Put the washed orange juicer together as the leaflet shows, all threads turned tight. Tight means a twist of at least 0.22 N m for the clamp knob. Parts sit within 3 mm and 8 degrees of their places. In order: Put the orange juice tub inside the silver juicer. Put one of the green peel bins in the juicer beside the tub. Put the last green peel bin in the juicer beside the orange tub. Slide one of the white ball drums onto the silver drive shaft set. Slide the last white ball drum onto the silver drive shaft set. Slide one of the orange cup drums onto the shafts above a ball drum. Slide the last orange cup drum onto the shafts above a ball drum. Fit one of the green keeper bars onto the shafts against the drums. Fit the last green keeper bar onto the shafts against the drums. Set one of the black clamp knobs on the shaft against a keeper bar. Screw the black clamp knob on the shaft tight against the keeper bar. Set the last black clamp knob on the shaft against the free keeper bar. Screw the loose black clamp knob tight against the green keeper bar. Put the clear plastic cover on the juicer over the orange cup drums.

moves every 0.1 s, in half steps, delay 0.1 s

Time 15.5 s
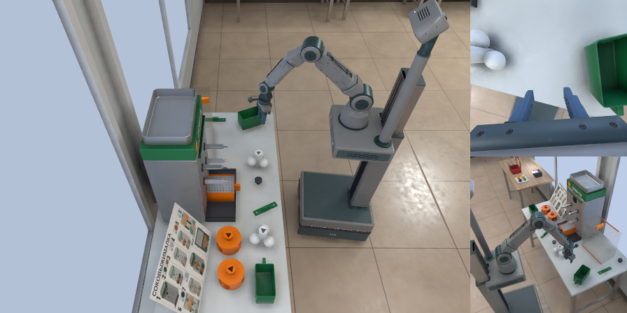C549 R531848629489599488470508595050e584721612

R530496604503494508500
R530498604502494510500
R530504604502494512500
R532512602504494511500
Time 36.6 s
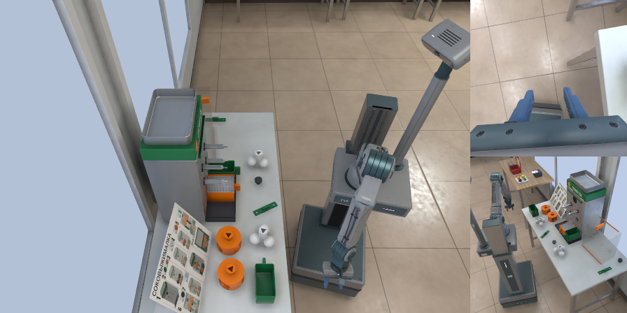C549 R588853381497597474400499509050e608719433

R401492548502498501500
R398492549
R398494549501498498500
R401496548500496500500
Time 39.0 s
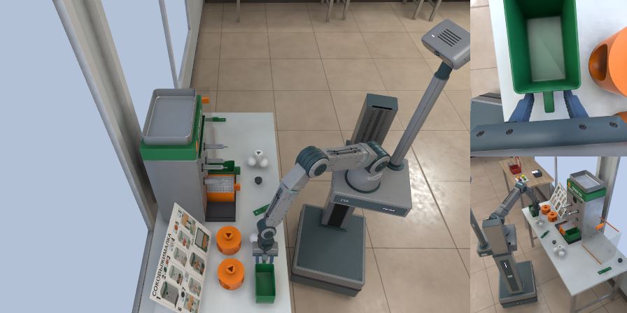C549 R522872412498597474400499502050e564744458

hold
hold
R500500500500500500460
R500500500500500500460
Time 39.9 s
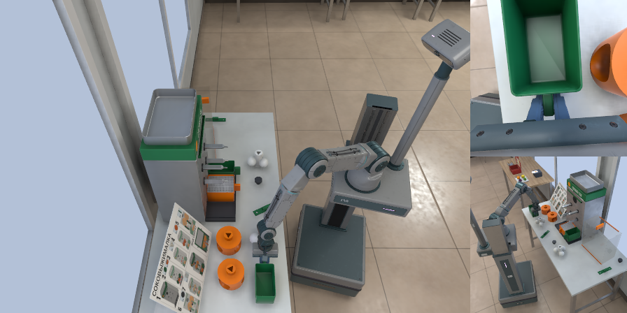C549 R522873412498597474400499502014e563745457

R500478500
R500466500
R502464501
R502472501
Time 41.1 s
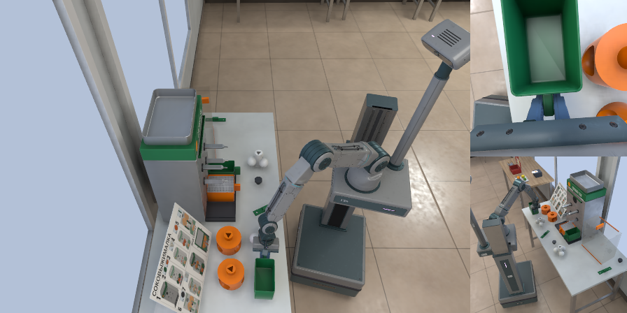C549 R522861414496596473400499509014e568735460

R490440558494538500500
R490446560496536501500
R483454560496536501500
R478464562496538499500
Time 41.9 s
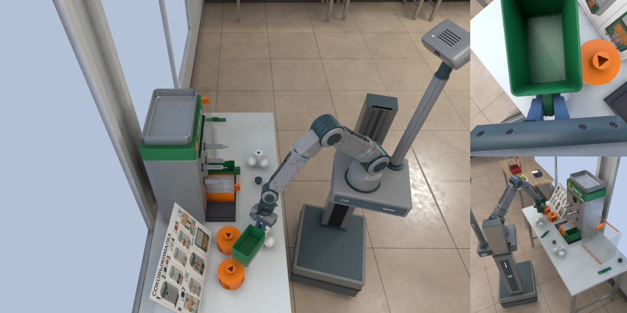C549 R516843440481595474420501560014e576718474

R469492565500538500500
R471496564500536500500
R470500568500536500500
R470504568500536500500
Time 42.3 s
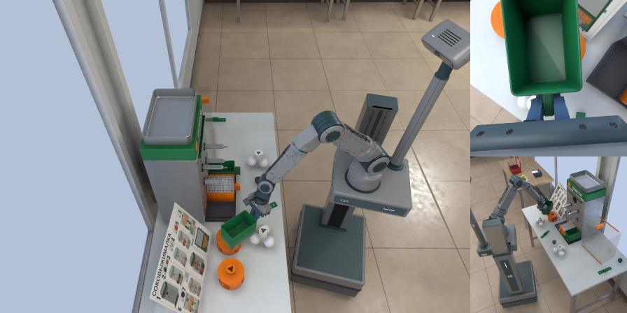C549 R509841454474594480440501580014e576717477

R471512564501536498500
R472522562501538498500
R473532559501538498500
R474542557501536498500
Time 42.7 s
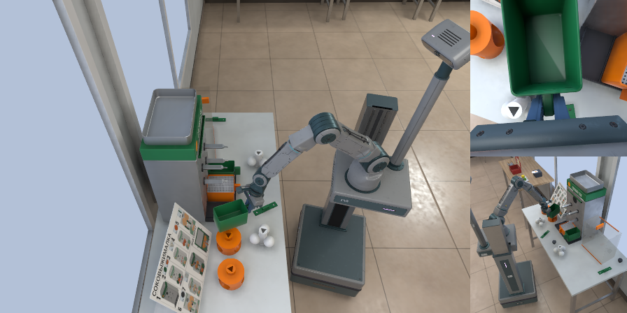C549 R503844469471595487465502594014e573720477

R477552555503536497500
R478556552504534495500
R482550538503528497500
R487536525503520499500
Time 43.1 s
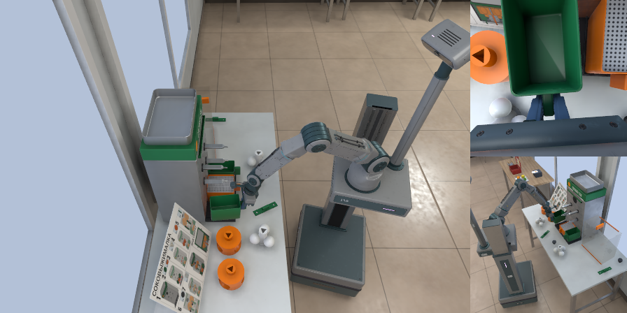C549 R497855481472596497492501600014e566730474

R494518511501512498500
hold
hold
R501498503
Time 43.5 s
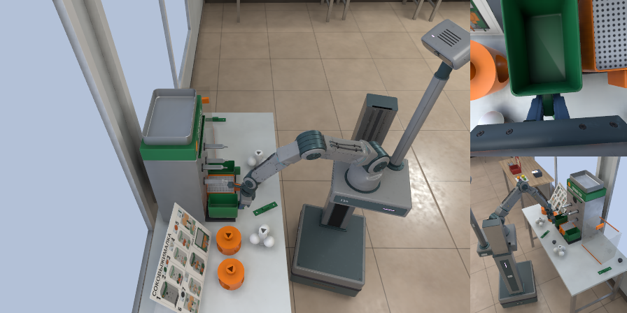C549 R496860484474597500502500600014e563735471

R499500504501500503500
R492506512504500501500
R485512520508500501500
R479516524510500501500
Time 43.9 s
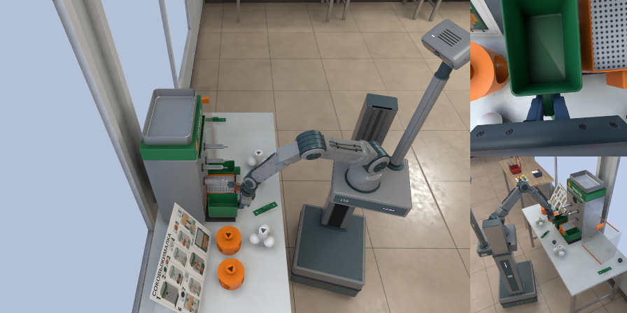C549 R495861485473596501502499600014e563736471

R479514523510498501500
R488514517
R495512509504500501500
R497510503
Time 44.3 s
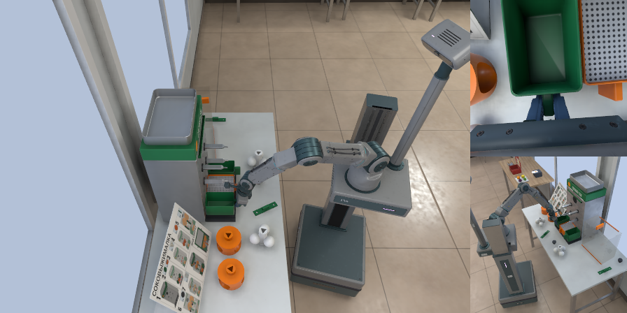C549 R491864490474596507501493600014e560741469

R499508497
R501506496
R501502496497500501500
R501502496496500501500e497500508
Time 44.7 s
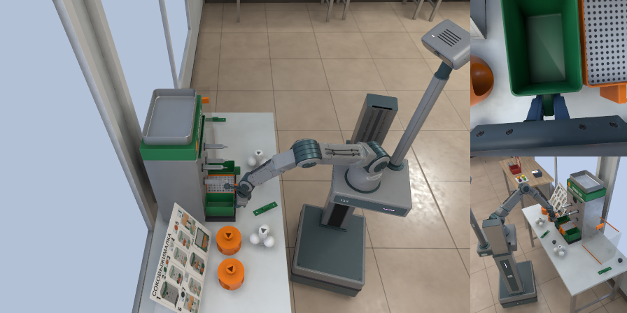C549 R491867490473596508502492600014e560743468

R500502500494500500500
R499504502491500501500
R501502504489500501500
R501502504
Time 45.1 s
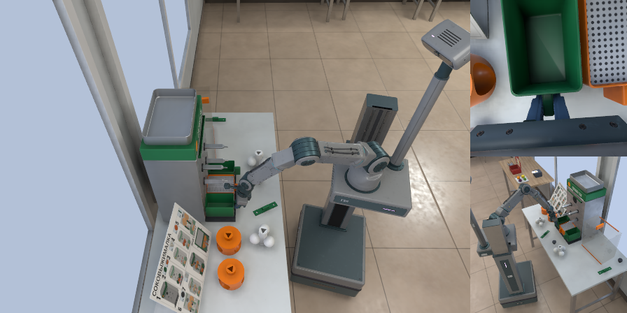C549 R491867490473596504501496600014e559743472

R501502503497500501500
hold
R501502503
hold
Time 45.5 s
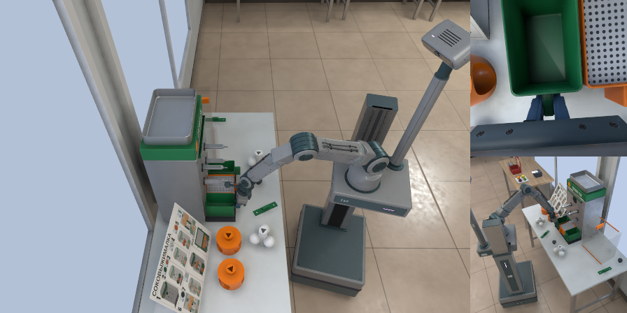C549 R491868491473596501502500600014e558742476

hold
R500502500500500500536
hold
hold
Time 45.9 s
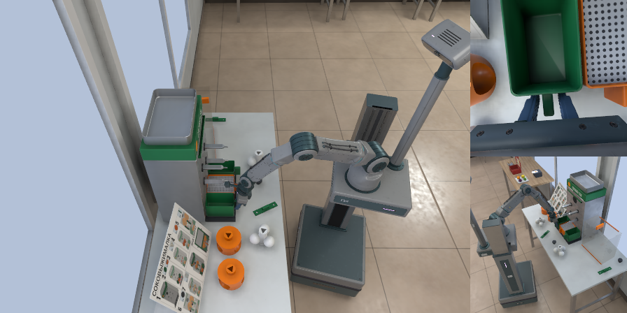C549 R491868491473596500501500600045e558742476

hold
R506488500
R519466500
R530448498501498498500
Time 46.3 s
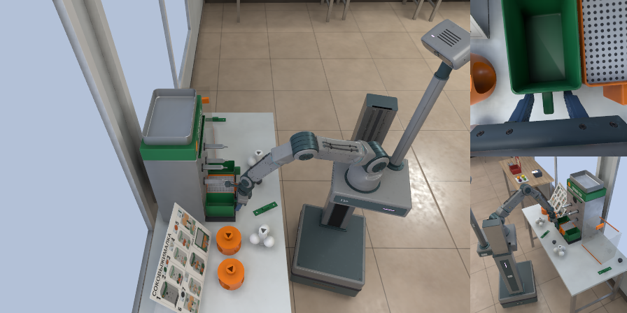C549 R492866491473596501501500600050e558742476

R535444495501496498500
R540450482500490494522
R550460460499478489500
R556470437501470485500
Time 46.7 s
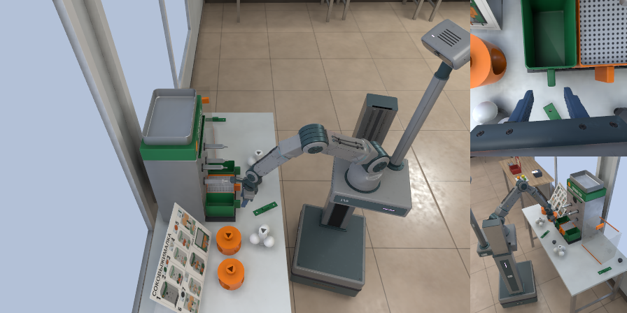C549 R500855488476597499495500600066e565731475

R557478422503468486500
R553484413503468484500
R552486410505468485500
R550486410505470487500
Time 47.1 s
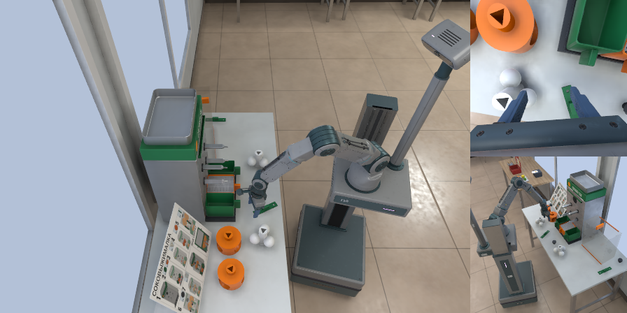C549 R512851470487599497471500596072e572725467

R551490408505470487500
R545494420506474487500
R532496439506482489500e524506455
R519496464503490492500e514506471
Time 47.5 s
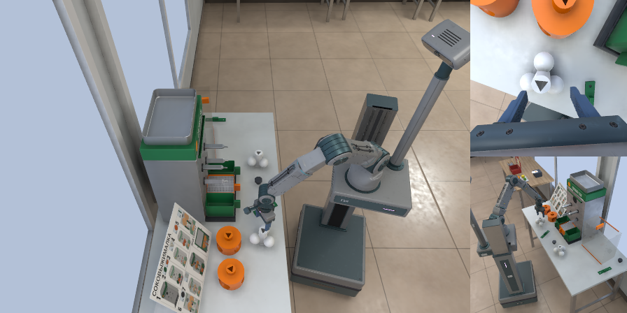C549 R522849452497600499452499588072e580723455

R507498486
hold
hold
R500500500
R500504500500498500500
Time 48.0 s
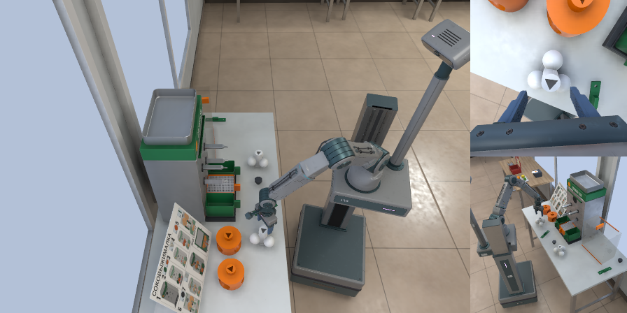C549 R524848449499600500450500587072e582724451

R497526503
R495552507500498500500
R495562507
R497558503499498502500
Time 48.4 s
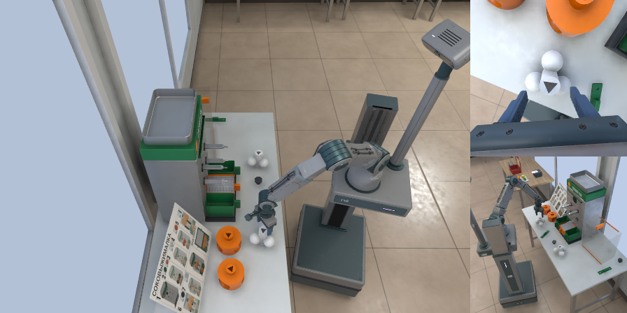C549 R523854450499600500449500586072e578728451

R500546500
R501538498
R500528500
R500518500
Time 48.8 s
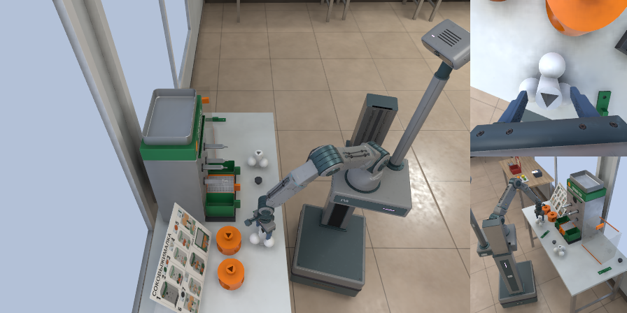C549 R523865450499600500448499585072e573735451

R500508500
hold
hold
R500498500500500500460
R500500500500500500460
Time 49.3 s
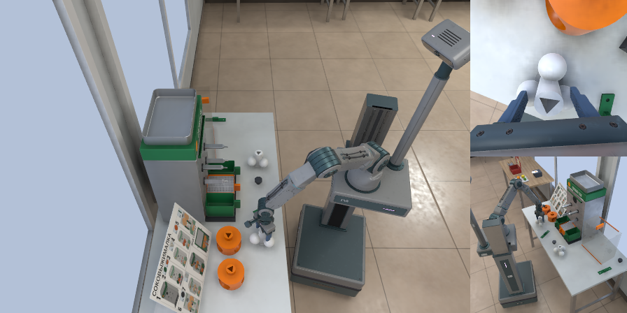C549 R523867450499600500448499585072e572736451

R500500500500500500460
R500500500500500500460
R500500500500500500490
R500500500500500500490
R500492500500500500490
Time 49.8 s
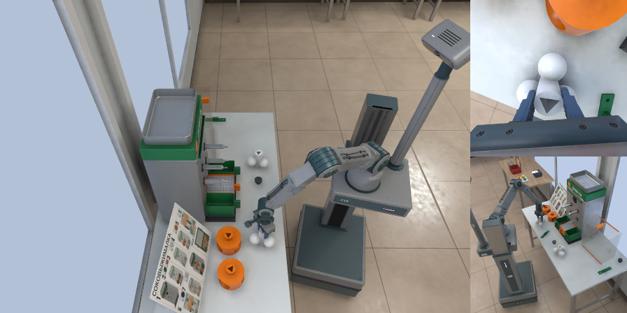C549 R523867450499600500448500585041e572736451

R500478500
R500466500
R502462501
R502470501
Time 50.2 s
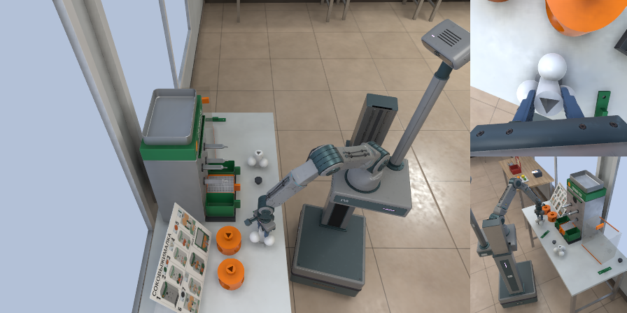C549 R523862450499600500448499585041e574734451

hold
hold
hold
hold
R495490509500496506500
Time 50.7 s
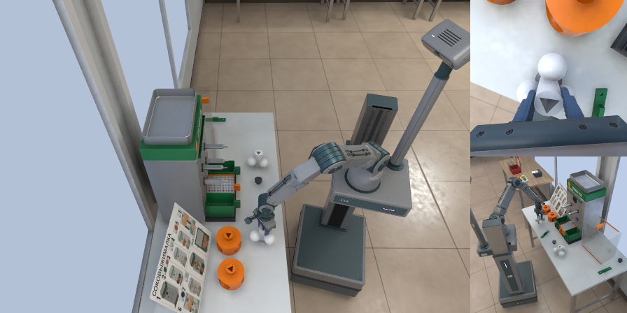C549 R523860450499600500448500585041e576731451

R492480518499490515500
R488476528498486525500
R485476531500482532500
R482472534502482532500
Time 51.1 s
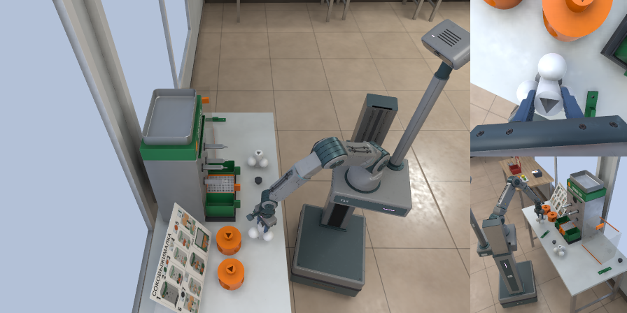C549 R521857453488599499443494582041e577726455

R481470538502482532500
R481468544503484533500
R480466546505484534500
R481466544507484534500
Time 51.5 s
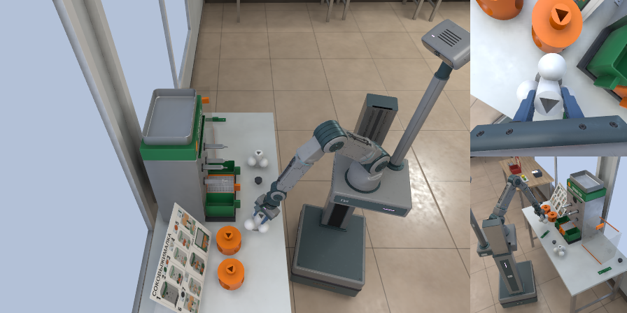C549 R517851462464593498436477574041e577718468

R482466545509486535500
R483466543509488535500
R482468540511488536500
R482470540511488536500e493502527
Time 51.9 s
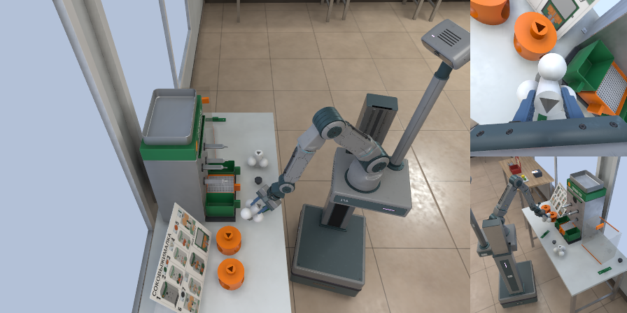C549 R513843471441581498437456564041e578714480

R482470538511488536500e490506524
R484472539514490534500e484512516
R486476540514492534500e478520507
R486480540513494536500e473528505
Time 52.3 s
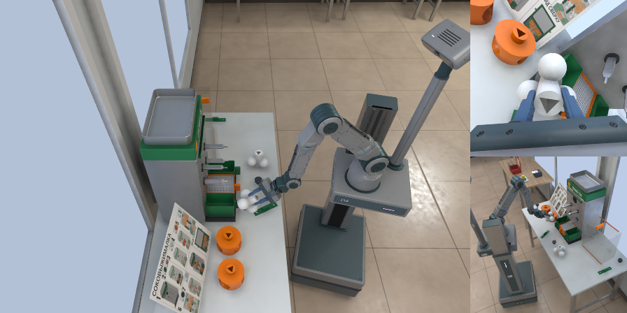C549 R510837480422563499447435554041e575715485

R486482542513494536500
R484484539515494535500
R485486537517496536500
R488488536517496536500
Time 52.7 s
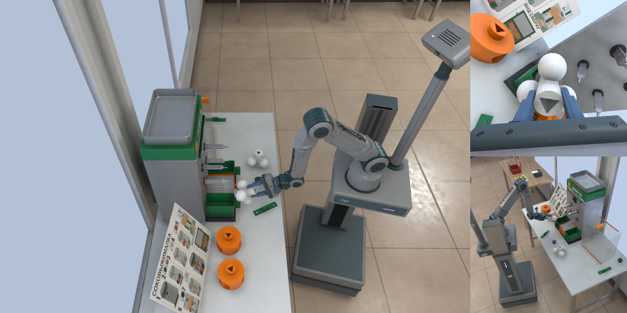C549 R507833489409541500463418544041e569722486

R489488537515496535500
R493488538515498537500
R496490535515498535500e460568512
R496492524514498528500
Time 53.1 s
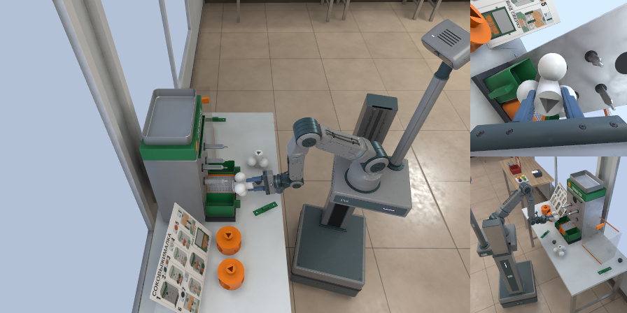C549 R505831497401516501486407533041e560735486

R497494516507500522500
R497496508504500512500
R499498502
R502498501499500502500
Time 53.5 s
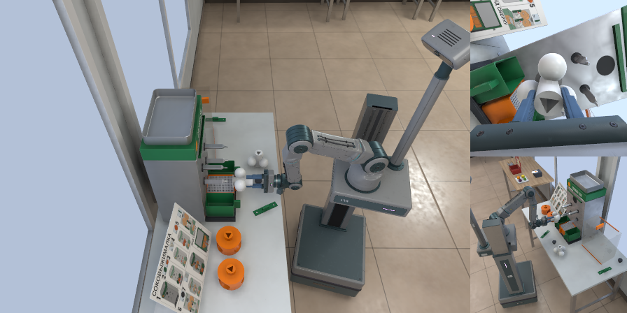C549 R504830501400500501500403526041e555744487

hold
R500500500
hold
hold
R489500501
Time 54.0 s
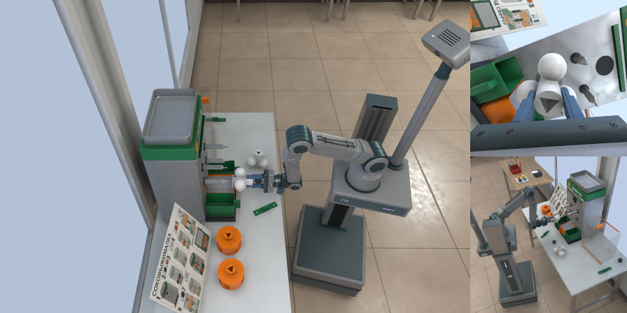C549 R504830501400499501501403526041e555744487

R477500500
R473498499
R473498499
R472498501
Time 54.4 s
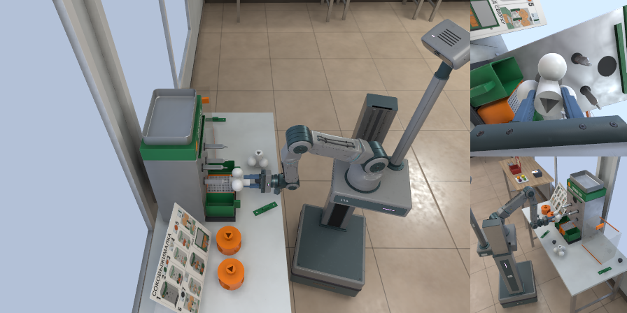C549 R500830501400499501501403526041e555744487

R472500501
R473498499
R473498499
R468498502
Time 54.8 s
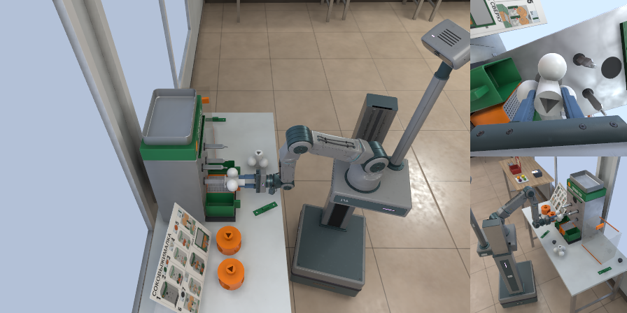C549 R494830501400499501501403526041e555744487

R461500501e499500510
R456500499
R451498500
R449498501
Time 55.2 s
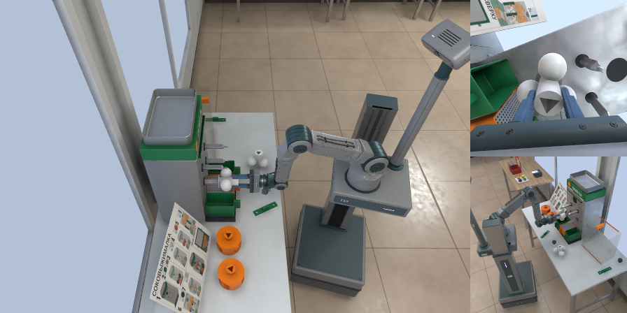C549 R485830501400499501501403526041e555745488

R449498501
R453498501
R462498500
R473500499
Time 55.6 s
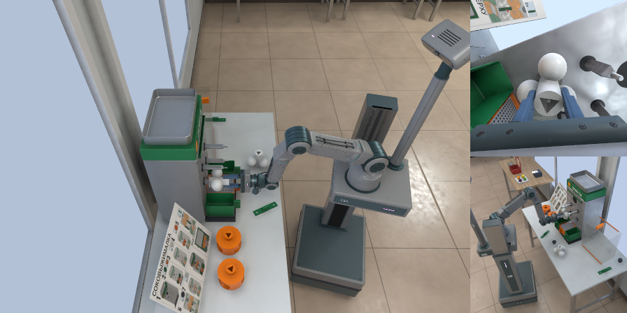C549 R474830501400499501501403526041e554747488

R481500500
hold
hold
hold
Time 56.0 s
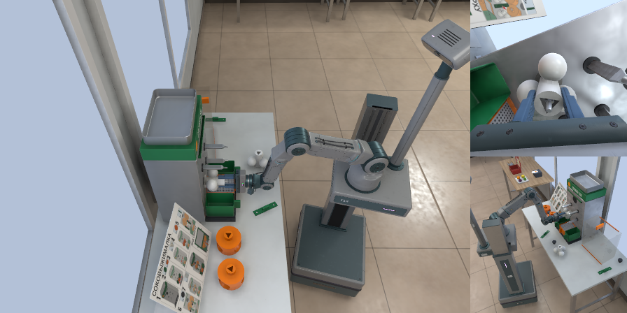C549 R470830501400499501501403526041e554748488

R500498500500500500531
hold
hold
R500502500
R515502499
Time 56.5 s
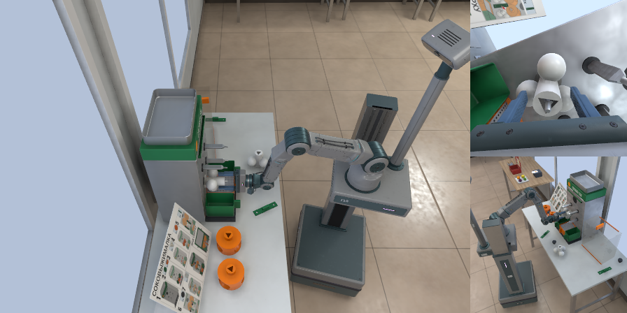C549 R470829501400499501501403526072e554747488

R540500499
R561500502499502497500e508480503
R566500504495504490500e514468509
R561498515491508482500
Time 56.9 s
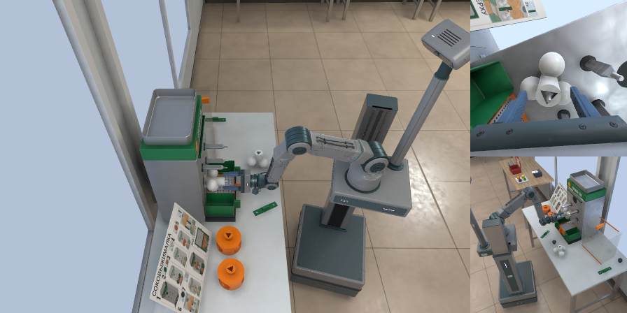C549 R477830501400500502500404526072e555745488

R552496528488510475500
R541494542487512470500
R527492552488514468500
R516490556486514468500
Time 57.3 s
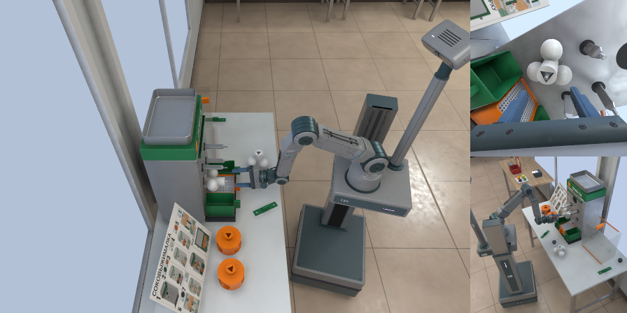C549 R489829507402518508486407535072e561733491

R509490558485514469500
R507492560487514470500
R505494559488514468500
R505494559488514468500
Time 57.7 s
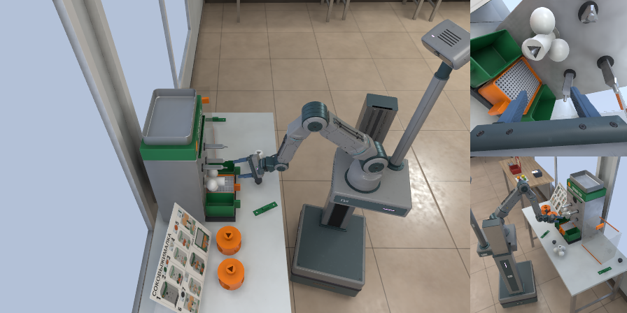C549 R492827519410541515470417546072e570721497

R508496562487516470500e531468538
R508500562487516470500
R508502562485516469500
R512504563485516469500
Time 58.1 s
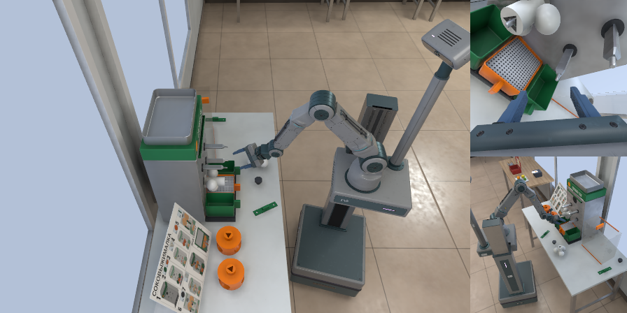C549 R493827533424562519458430558072e576714505

R513506566487516470500
R519510568487516470500
R524514565485516469500
R531516564485516471500
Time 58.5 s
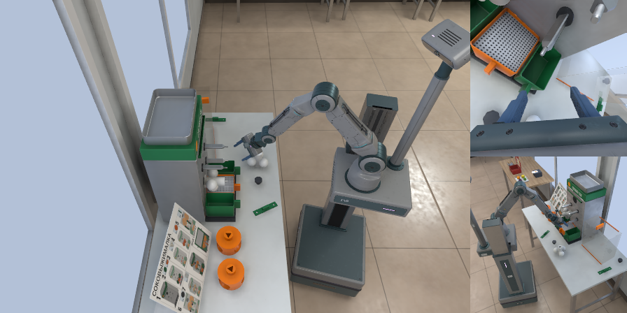C549 R496828547442579520452447570072e580713516

R535522563486516472500
R539528558486516472500
R546532552485518471500
R553536548484518473500
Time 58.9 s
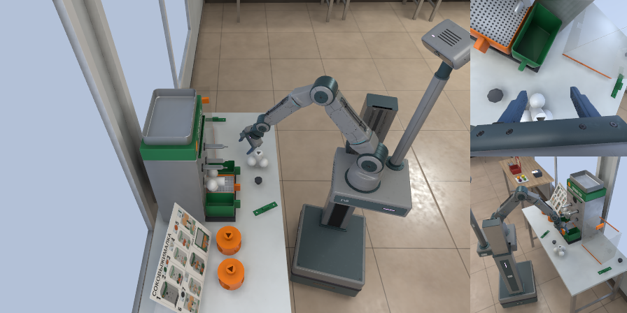C549 R504833561463591517452466581072e582717529

R559538544484518473500
R562542536485518471500
R564544529485518471500
R559540520487516476500
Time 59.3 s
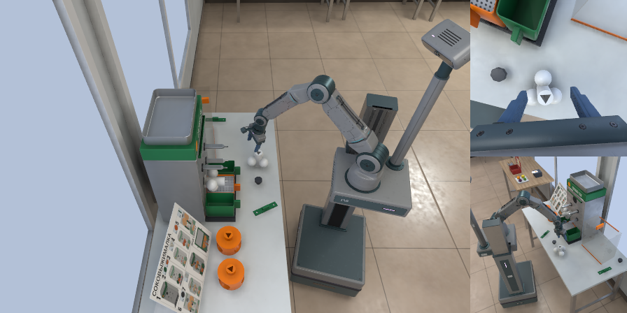C549 R516841570485598509459486590072e582723539

R549530513489512482500
R530518506493508489500
R512508502
hold
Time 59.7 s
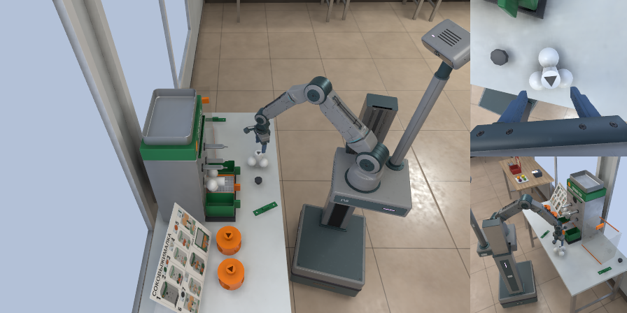C549 R526848573499600501466499594072e581727543

hold
R491526501500498500500
R482552504500496500500
R482562502
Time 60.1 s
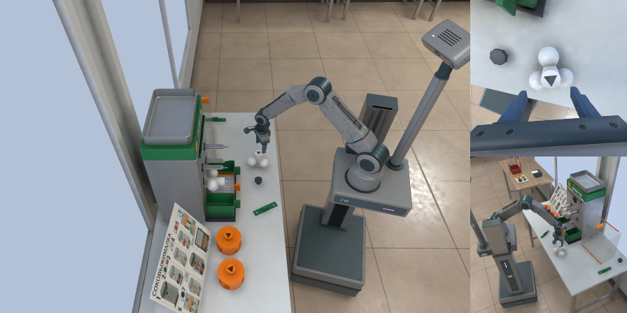C549 R526850574499600501466499594072e580729544

R491558501500498500500
R500548500
R500540500
R497528501
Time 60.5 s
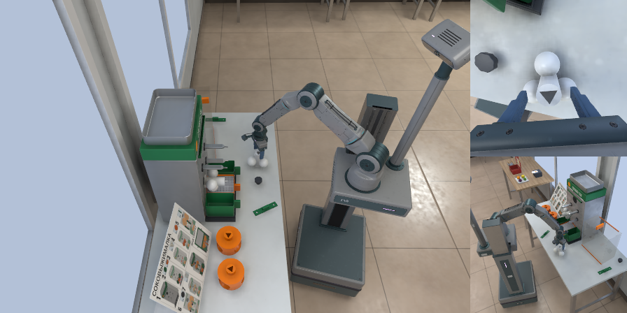C549 R524863574500600501465499594072e574738547

R500518500
hold
R501502498
R500500500500500500460
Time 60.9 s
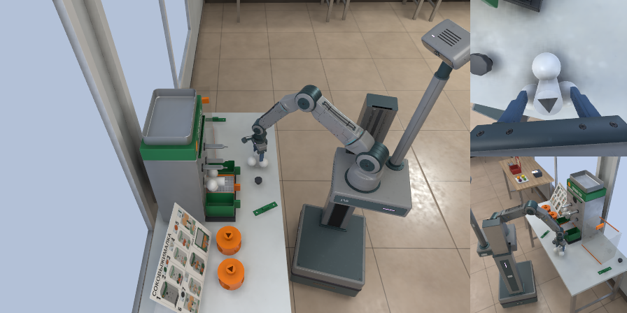C549 R523867574499600501465499594072e573741547

R500500500500500500460
R500500500500500500460
R500500500500500500490
R500498500500500500490
